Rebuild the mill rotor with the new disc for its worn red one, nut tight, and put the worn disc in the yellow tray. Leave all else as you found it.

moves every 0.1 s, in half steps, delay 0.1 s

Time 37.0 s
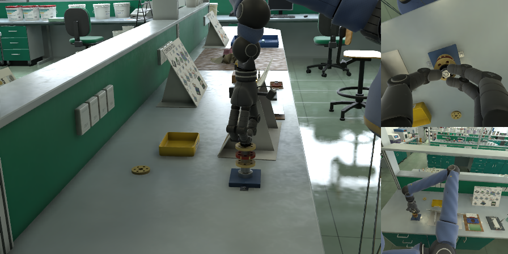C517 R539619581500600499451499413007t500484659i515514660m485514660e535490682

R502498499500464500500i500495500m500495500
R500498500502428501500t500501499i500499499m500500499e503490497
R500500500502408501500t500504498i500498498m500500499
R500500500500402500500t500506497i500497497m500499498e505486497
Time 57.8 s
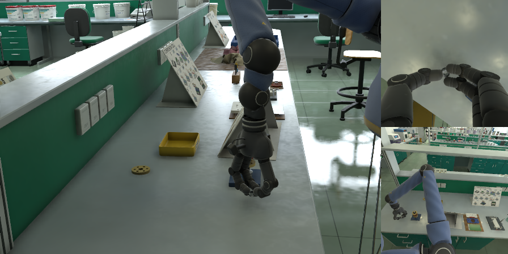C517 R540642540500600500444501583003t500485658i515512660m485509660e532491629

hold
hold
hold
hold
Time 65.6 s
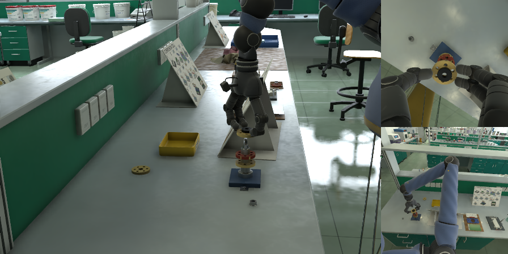C517 R540611579499600500454500589047t500464661i515532660m485533660e544469674

R555494429502492501500e494492429
R562504425502490501500e490502420
R562514425500490500500e489510419
R553536434499492498500e481524423
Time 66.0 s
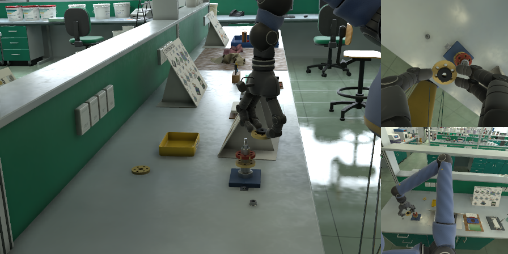C517 R550609565499600501449499586047t500464661i515532660m485533660e544466659

R543558446499494498500
R527578464498496499500
R516590482500496500500
R507590492e467566465
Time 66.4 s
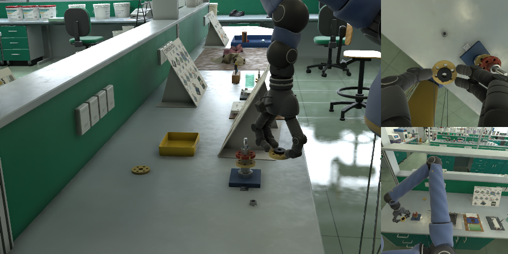C517 R559621554500600500445499583047t500464661i515532660m485533660e539474642

R503584497e470562474
R504566499498498501500e477552485
R502544501
R502520501
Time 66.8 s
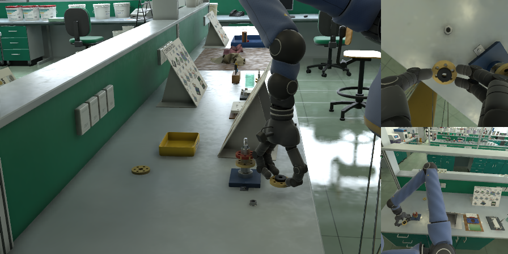C517 R559639553500600501443500582047t500464661i515532660m485533660e533487635

R502504499
hold
hold
hold
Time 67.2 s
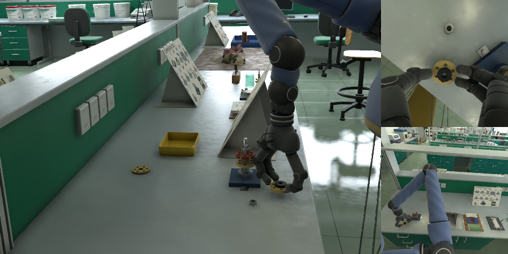C517 R559642553500600500443500582047t500464661i515532660m485533660e532489634

hold
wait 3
R502514501494500498500
R499526502488500497500
R499526502
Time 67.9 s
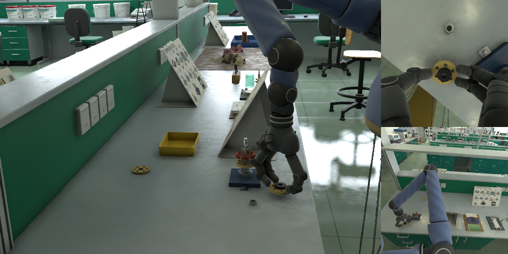C517 R559645553500600497443503582047t500464661i515532660m485533660e531490636

R502518499t500503499i500497499m500498500
Rt500501500i500499500m500499500
R503500497500500500500t500499502i500501500m500501500
Rt500498503i500502500m500502502
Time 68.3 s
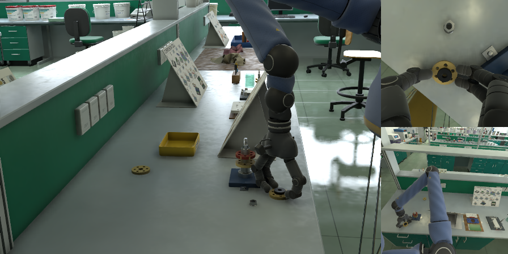C517 R559648553501600495443505582047t500464661i515533660m485534660e529495639

Rt500497505i500504503m500503504
Ri500503503m500503504
hold
Rt500497502m500502502
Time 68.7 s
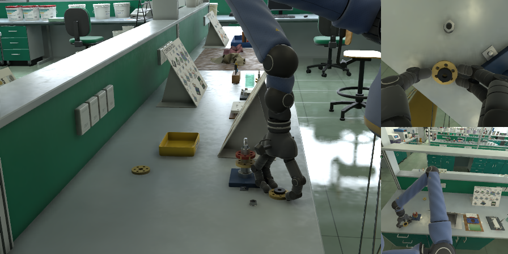C517 R559648553502600495443505582052t500461665i515536662m485536663e529495639

Rt500497501
Rt500498500m500502502
Rt500500498m500502502
Rt500501497m500503502
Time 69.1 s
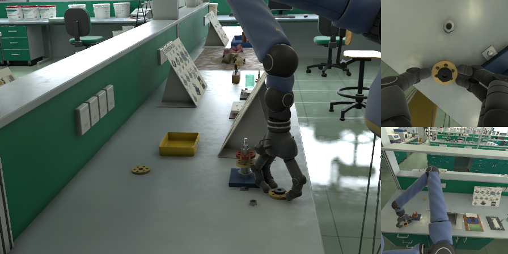C517 R559648553502600495443505582053t500460665i515536663m485536663e529495639

Rt500501498
Rt500500501
Rm500504502
R502498499t500499502
R502480499
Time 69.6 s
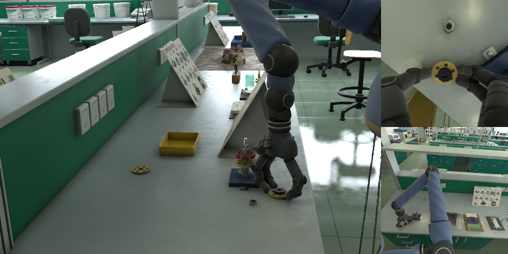C517 R559648553501600495443505582053t500461664i515536663m485536663e529495639

R502456499t500503497i500496497m500498497
R502430499t500513493i500488497m500488495e517450526
R504414501t500512494e524436530
R502400501i500494499m500490498e531430536
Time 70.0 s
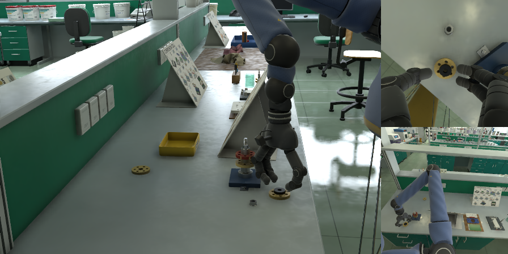C517 R559639553501600495443505582046t500464662i515533661m485534662e532488642

R496396507i500496500e534430546
R481402523502504499500t500501500e534438562
R466416544504506499500t500502500e530450574
R450444564504508499500m500499500e524468582
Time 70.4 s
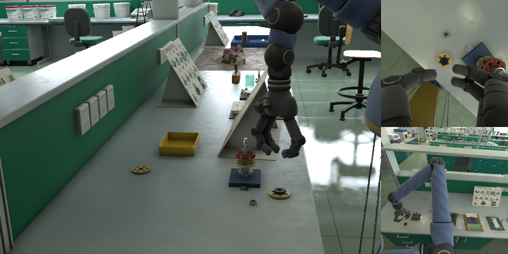C517 R557618556501600495444505583029t500473658i515525660m485525660e539473652

R440472576504510499500e515488582
R437492579506512502500e511498574
R440500574506510502500e508504563
R459514553506508502500
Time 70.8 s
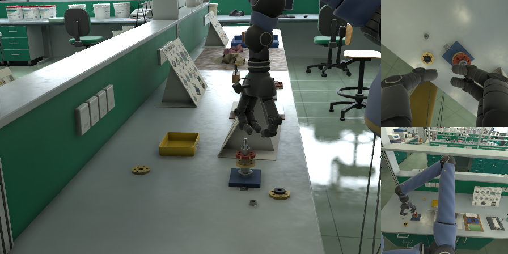C517 R545611572501600497450503587027t500474659i515524660m485524660e544468669

R481528528506506502500
R495522509504504501500
hold
hold
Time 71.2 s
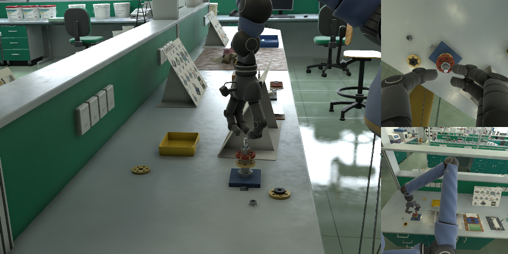C517 R539615580501600500454500589027t500475658i515524660m485524660e543471674

R502498499
hold
hold
hold
hold
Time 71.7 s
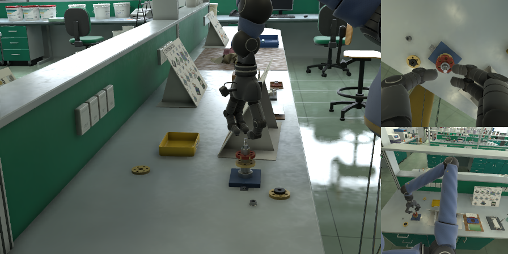C517 R539615580500600500454500589027t500475658i515524660m485524660e543471674

hold
R503518497
R503538497
R503546497500498500500
R501542498e484528491
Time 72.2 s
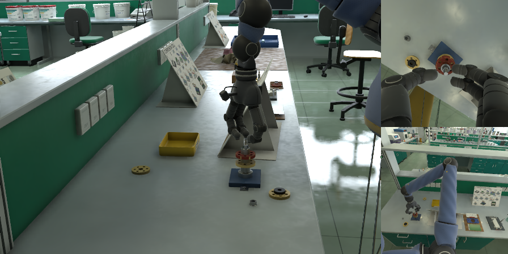C517 R539619580500600500454500589027t500475658i515524660m485524660e541474672

R502534499
R502522499
R502510499
R502504499
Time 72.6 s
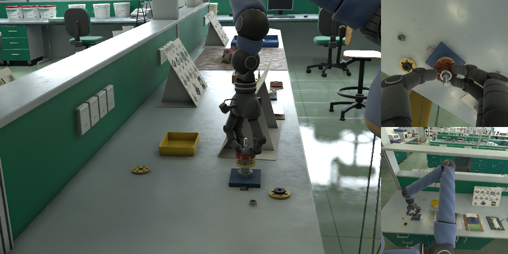C517 R539627580500600500454500589027t500475658i515524660m485524660e538479670

hold
hold
R502498499t500503500i500496500m500496500
Rt500504500i500495500m500495500
Rt500504500i500495500m500495500
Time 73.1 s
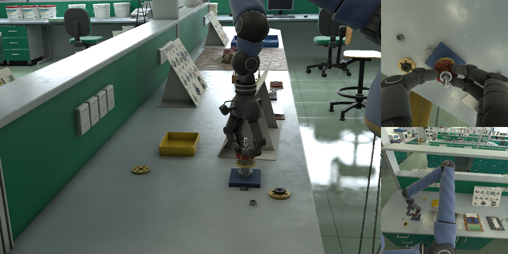C517 R539628580500600500454500589026t500475659i515523660m485523660e538479670

Rt500504500i500495500m500495500
Rt500499500i500495500m500499500
Rt500498500i500495500
R502498499t500500499i500500499m500499499
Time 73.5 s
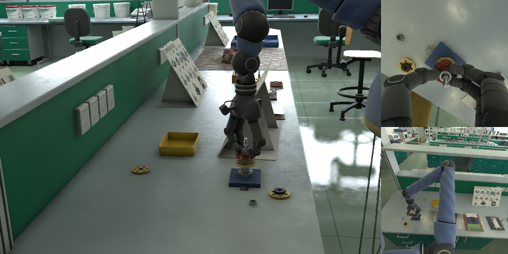C517 R539628580500600500454500589017t500478659i515517660m485519661e538479670

Rt500503499i500499499m500497499
Rt500504498i500498498m500496498
Rt500503499i500498499m500497499
hold
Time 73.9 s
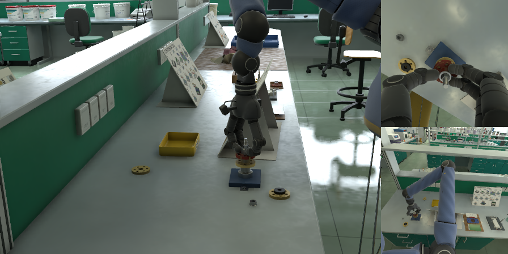C517 R539628580500600500454500589017t500478658i515517660m485519660e538479670

Rm500496499
Rt500503499i500497499
hold
Rm500496498
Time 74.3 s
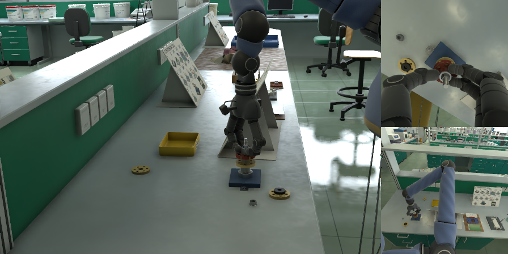C517 R539628580500600500454500589017t500479658i515517660m485519660e538479670

R502494499
R502478499
R503460497
R503452497
